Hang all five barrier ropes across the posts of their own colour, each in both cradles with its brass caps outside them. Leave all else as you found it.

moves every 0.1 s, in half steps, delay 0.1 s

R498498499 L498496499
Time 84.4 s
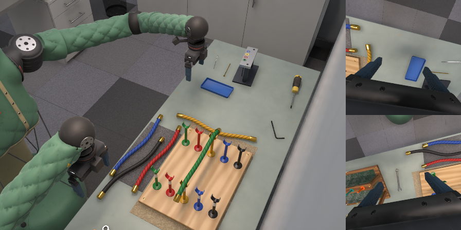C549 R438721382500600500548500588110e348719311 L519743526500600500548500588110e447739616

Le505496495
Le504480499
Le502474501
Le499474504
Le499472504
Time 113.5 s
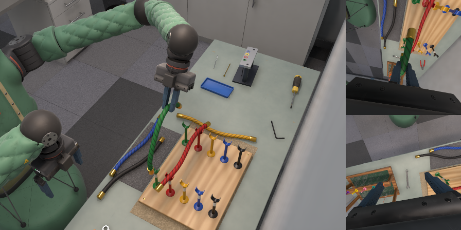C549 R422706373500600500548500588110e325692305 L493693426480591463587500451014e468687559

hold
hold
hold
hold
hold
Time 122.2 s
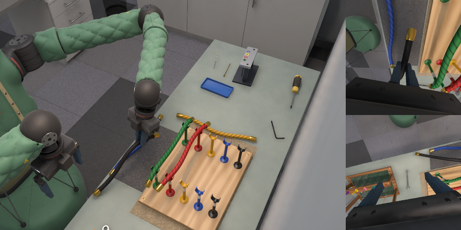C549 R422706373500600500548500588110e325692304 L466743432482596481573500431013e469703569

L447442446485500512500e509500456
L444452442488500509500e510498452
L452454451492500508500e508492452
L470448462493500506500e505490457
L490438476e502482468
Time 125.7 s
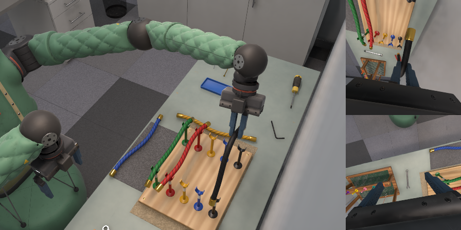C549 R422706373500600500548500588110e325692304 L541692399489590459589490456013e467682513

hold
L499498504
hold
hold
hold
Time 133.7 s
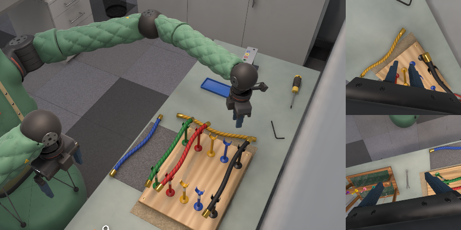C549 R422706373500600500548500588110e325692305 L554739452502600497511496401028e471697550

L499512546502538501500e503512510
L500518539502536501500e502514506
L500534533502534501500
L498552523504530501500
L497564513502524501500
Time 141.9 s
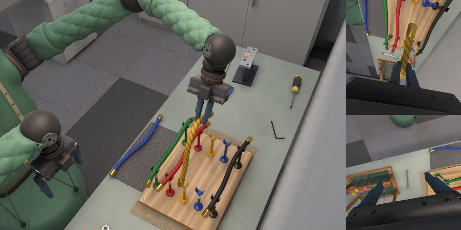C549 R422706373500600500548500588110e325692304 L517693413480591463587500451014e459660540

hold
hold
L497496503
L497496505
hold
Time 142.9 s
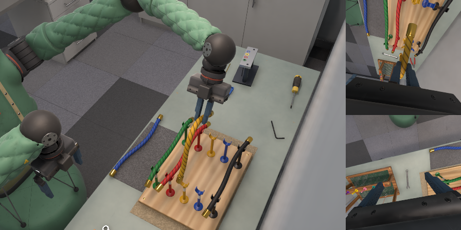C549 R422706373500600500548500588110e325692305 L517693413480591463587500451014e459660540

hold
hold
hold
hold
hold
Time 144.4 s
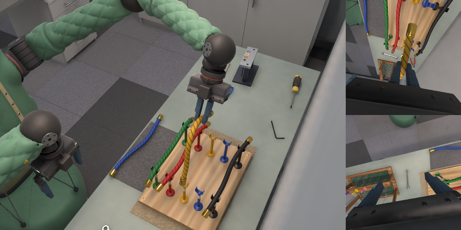C549 R422706373500600500548500588110e325692305 L517693413480591463587500451014e459660540

hold
hold
hold
hold
hold
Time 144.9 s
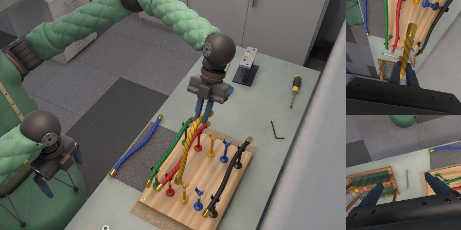C549 R422706373500600500548500588110e325692305 L517693413480591463587500451014e459660540

L498504499
L495516495
L494534491e510520481
L493550489e512524482
L491564490e517534485
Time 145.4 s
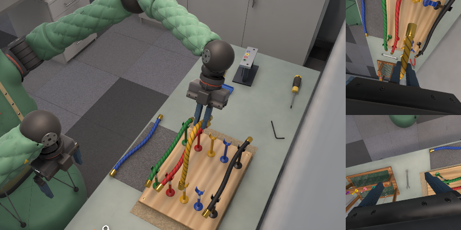C549 R422706373500600500548500588110e325692305 L516698412480591463587500451014e460661540

L494576493e519540487
L499580502500500500500e518538489
L505576511503500497500
L510568524511500493500
L516560537516498490500e508512483
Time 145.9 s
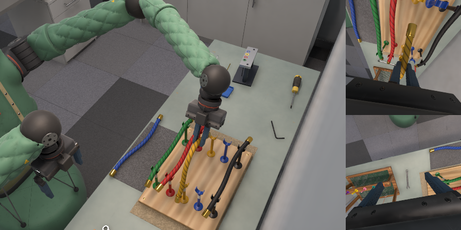C549 R422706373500600500548500588110e325692305 L517719412481592465587500451014e463668542

L523550548524500488500
L527544555529500484500
L529544555528500482500e499496473
L529546555528500482500e501500473
L525546547527500485500e512524476
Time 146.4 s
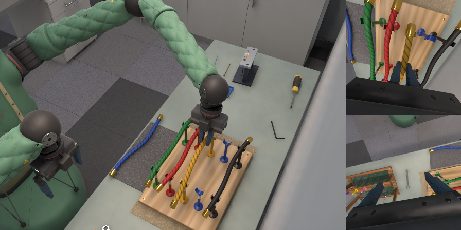C549 R422706373500600500548500588110e325692304 L524734425493599487587499451014e462666542

L518548537524500488500e517536477
L513542526516500492500e512528476
L506532517511500493500e507518473
L503520510
L500510506503500497500
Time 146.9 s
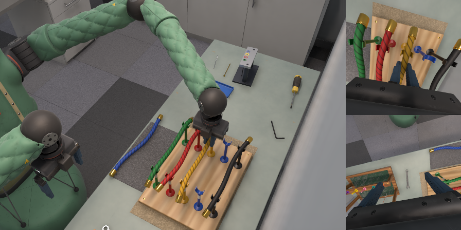C549 R422706373500600500548500588110e325692305 L528745432502600503587500451014e464669540

L499504504
hold
hold
hold
hold
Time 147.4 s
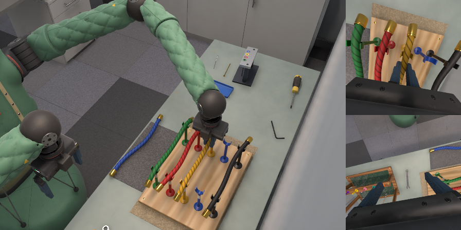C549 R422706373500600500548500588110e325692305 L528746432503600504587500451014e464669540

hold
hold
hold
hold
L498498501500500500515
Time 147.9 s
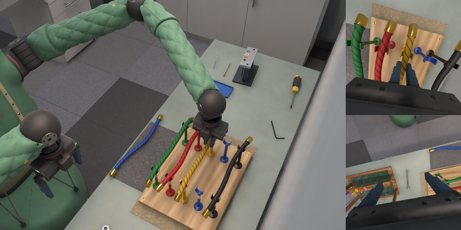C549 R422706373500600500548500588110e325692305 L528746432503600504587500451014e464669540

hold
hold
hold
hold
L499490502
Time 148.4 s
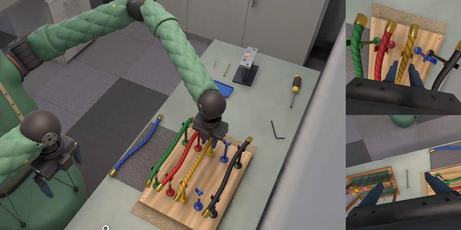C549 R422706373500600500548500588110e325692305 L528747432503600504587500451029e464670539

L499480502
L497462503
L493446504e496488486
L482440511e493482496
L467442523e491482513
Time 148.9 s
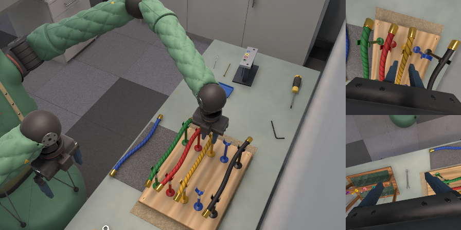C549 R422706373500600500548500588110e325692305 L527738433503600504587500451029e463667540

L450466538e493490535
L434486548499500502500e491492554
L421506556e492498564
L418514559499500502500e490504567
L413516562499500502500e489506569
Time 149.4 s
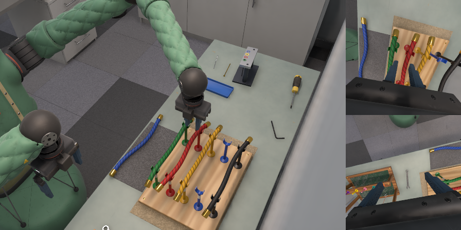C549 R422706373500600500548500588110e325692304 L511734444502600503587500451029e458661555

L412516560499500502500e491518570
L412514558499502502500e499542577
L412518560499502502500e498546573
L416520559499500502500e492530564
L420522556499500502500e488522557
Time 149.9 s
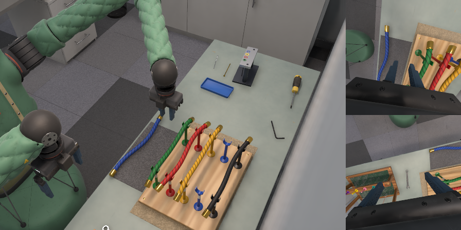C549 R422706373500600500548500588110e325692305 L488739460502600502587499451029e454666578

L431534545e493524543
L449550534499500502500e501530527
L466562521e509530510
L482568511e515530496
L493556504e516524490
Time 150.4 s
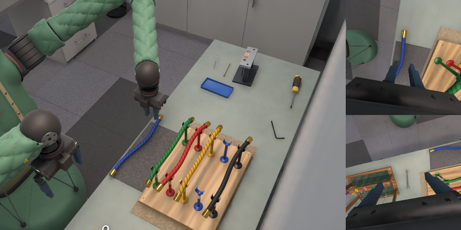C549 R422706373500600500548500588110e325692305 L475752469501600500587500451029e452672591

L496536501e513516486
L496516499
hold
hold
L498496501
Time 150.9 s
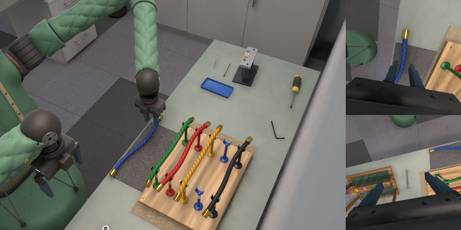C549 R422706374500600500548500588110e325692305 L474759470500600500587500451029e453676591

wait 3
L499496498
hold
L498498499
hold
hold
L498504501500502500500
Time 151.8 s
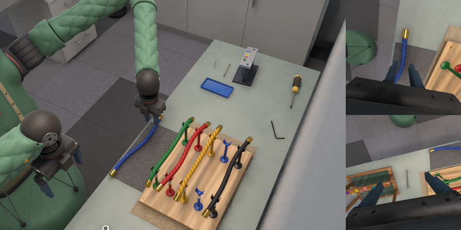C549 R422706373500600500548500588110e325692305 L474759469500600500587500451029e453676591

L498516501e515528494
L498534501498502501500e520548497
L497548503e519544493
L497552503500502500500
L496546501
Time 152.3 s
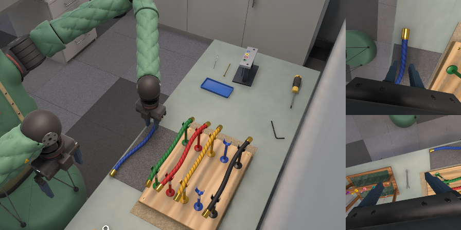C549 R422706373500600500548500588110e325692305 L474768470500600500586500449029e456683592

L496532501
L498518501
hold
hold
L498496499500500500471
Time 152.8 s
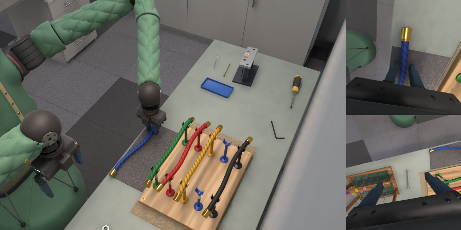C549 R422706374500600500548500588110e325692305 L474775470500600500586500449029e457686591

hold
hold
hold
L498494501
L496486499498500501500
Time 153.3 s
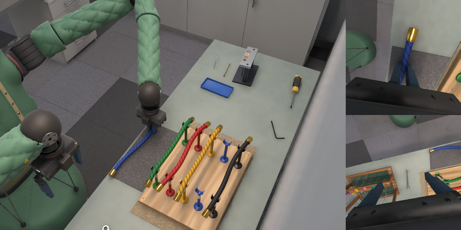C549 R422706373500600500548500588110e325692305 L474775470499600500586500449013e457686591

L495474495496502501500
L492452492491502504500e495492505
L488430487487504507500e492490510
L484412479484504510500e492492510
L481404474481504513500e494494508
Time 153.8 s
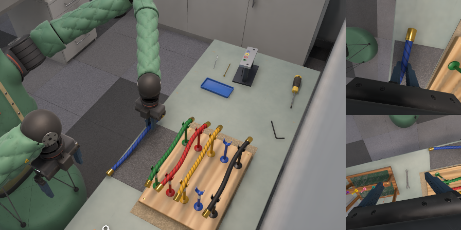C549 R422706374500600500548500588110e325692305 L473763467496600492585500447013e455685594

L477402469477504516500e495494505
L476404463477502516500e498494501
L469414454479502514500e504494491
L461428446481502513500e510492475
L454440435484500510500e515488463
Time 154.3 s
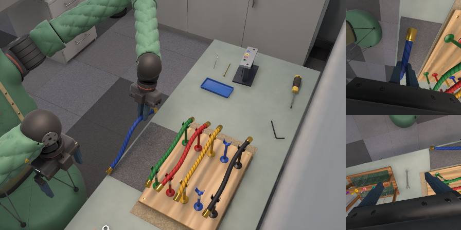C549 R422706374500600500548500588110e325692305 L466740458483595474583500445013e453682597

L453452432486500510500e518486452
L462454442489500507500
L476446455493500504500
L492436469
L507428480e503476472
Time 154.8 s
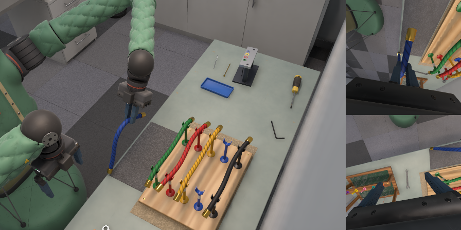C549 R422706373500600500548500588110e325692305 L458726443476591465583500445013e455677588

L521420484498498501500e501472471
L529412484e502470467
L540404479500498500500e503470458
L549406475e507470447
L562418467500498500500e511476439
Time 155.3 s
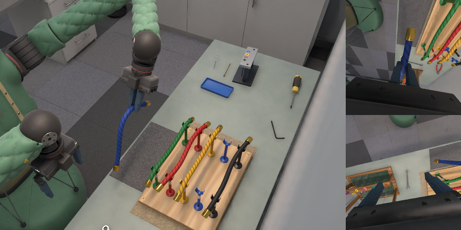C549 R422706373500600500548500588110e325692304 L466704438477590464584500446013e455669582

L569436463e514482434
L576462459500498500500e518492427
L582480458499496498500e520500427
L586494457499496498500e523506422
L589498454e523510415
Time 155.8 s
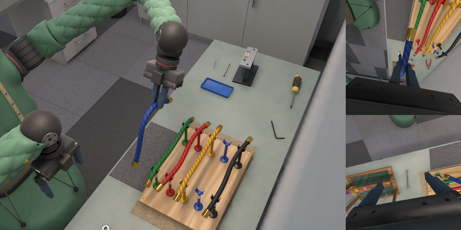C549 R422706373500600500548500588110e325692305 L486692427477591464585501447013e457664567

L589500454499496498500e522512411
L587498454e520514410
L582498458499496498500e518516409
L577498461e515516407
L570500465e512518410
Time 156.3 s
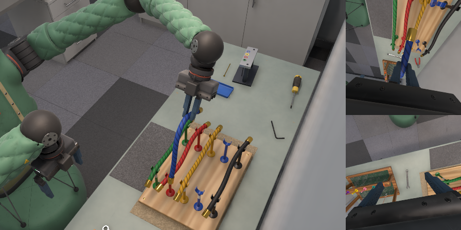C549 R422706373500600500548500588110e325692305 L510692415478591464586501449013e461665547

L564498467498496499500e510518413
L553500474e510518419
L542498479
L529496486
L522498490
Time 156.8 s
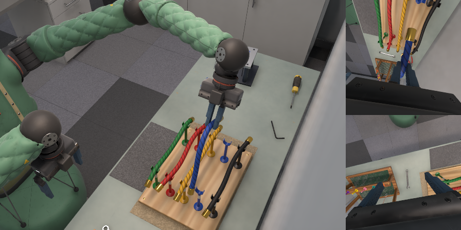C549 R422706373500600500548500588110e325692304 L525692408479590463587500451013e463667530

L517498494500498500500
L511498495
L506496498
hold
hold
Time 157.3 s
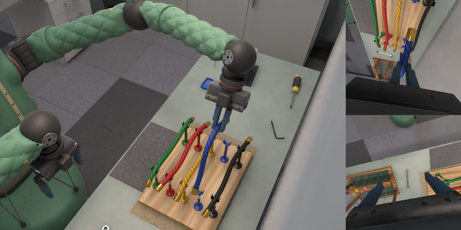C549 R422706373500600500548500588110e325692304 L529693406479590463587500451013e463669525

hold
hold
hold
L497498505
hold
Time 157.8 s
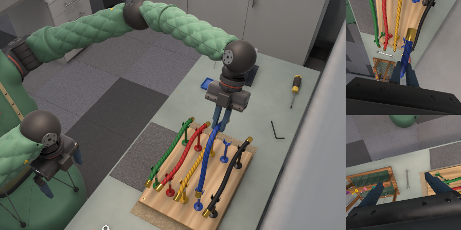C549 R422706373500600500548500588110e325692304 L529693406479590463587500451013e463669525

hold
hold
hold
hold
hold
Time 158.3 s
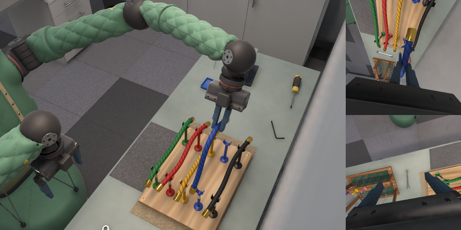C549 R422706373500600500548500588110e325692305 L529693406479590463587500451013e463669525

hold
hold
hold
hold
hold
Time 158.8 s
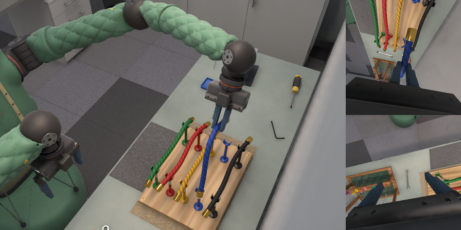C549 R422706373500600500548500588110e325692304 L529693406479590463587500451013e463669525

hold
hold
hold
hold
hold
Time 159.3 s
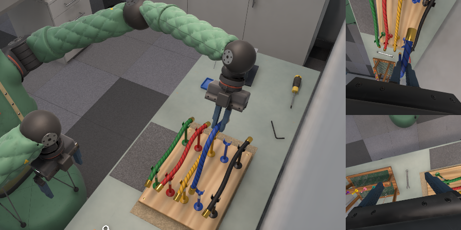C549 R422706373500600500548500588110e325692305 L529693406479590463587500451013e463669525

hold
hold
hold
hold
hold
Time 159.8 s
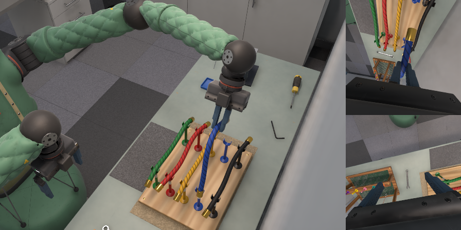C549 R422706373500600500548500588110e325692305 L529693406479590463587500451013e463669525

hold
L496506501
L495518497
L494538493e508524481
L494558493e511530487
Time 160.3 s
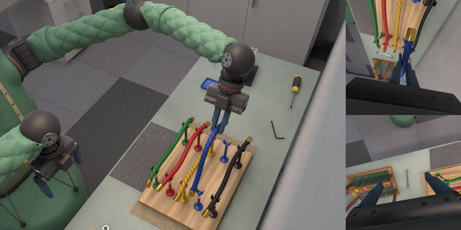C549 R422706373500600500548500588110e325692304 L528696405479590463587500451013e464670525

L496574499502500499500e514540492
L500582506e517544494
L507582519507500496500
L515574535514500492500
L523566550523500486500
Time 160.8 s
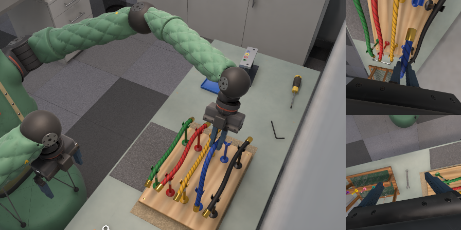C549 R422706373500600500548500588110e325692305 L529717407481592467587501451013e466676529

L527560557528500482500e501504481
L530556558530500482500e500500475
L529558555529500484500e501506473
L525560547527500485500
L520556538524500488500
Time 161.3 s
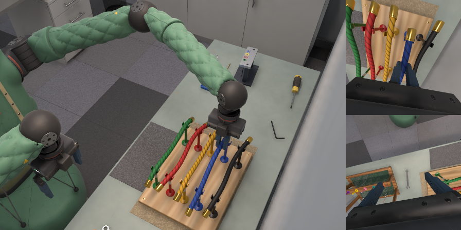C549 R422706373500600500548500588110e325692304 L537734421495599491587500451013e466676531

L514550529518500489500
L507540521513500493500e506518474
L504524514507500496500e504514474
L500512508503500497500
L499504504
